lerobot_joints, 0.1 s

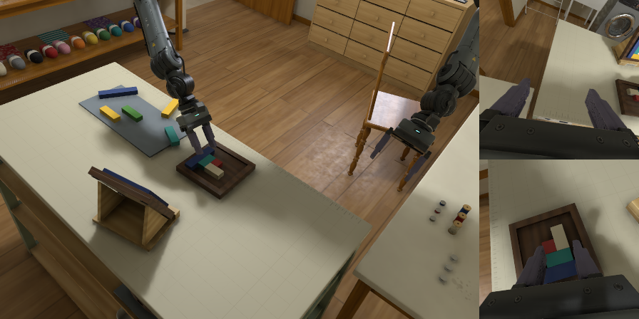R joints 12 45 -64 92 -19 -13 -151, 355 -134 99, 30 55 -78, 88 -48 0, 46. L joints -43 67 -1 108 -8 1 -120, 387 403 252, 68 -36 -64, -36 -92 13, 94. Torso joints 786. Base. Camera 1255 179 939, -72 -16 -68, -30 95 10
{"right_j1.pos": 12.2, "right_j2.pos": 45.2, "right_j3.pos": -63.8, "right_j4.pos": 91.6, "right_j5.pos": -19.0, "right_j6.pos": -12.8, "right_j7.pos": -150.8, "right_grip.pos": 49, "left_j1.pos": -42.7, "left_j2.pos": 67.0, "left_j3.pos": -0.5, "left_j4.pos": 108.1, "left_j5.pos": -7.9, "left_j6.pos": 1.1, "left_j7.pos": -120.3, "left_grip.pos": 100, "t1.pos": 785.9, "forward.pos": 0.0, "left.pos": 0.0, "turn_left.pos": 0.0}

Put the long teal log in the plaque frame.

{"right_j1.pos": 4.4, "right_j2.pos": 52.6, "right_j3.pos": -61.5, "right_j4.pos": 96.9, "right_j5.pos": -11.2, "right_j6.pos": -13.0, "right_j7.pos": -147.7, "right_grip.pos": 51, "left_j1.pos": -42.7, "left_j2.pos": 67.0, "left_j3.pos": -0.5, "left_j4.pos": 108.1, "left_j5.pos": -7.9, "left_j6.pos": 1.0, "left_j7.pos": -120.3, "left_grip.pos": 100, "t1.pos": 785.9, "forward.pos": 0.0, "left.pos": 0.0, "turn_left.pos": 0.0}
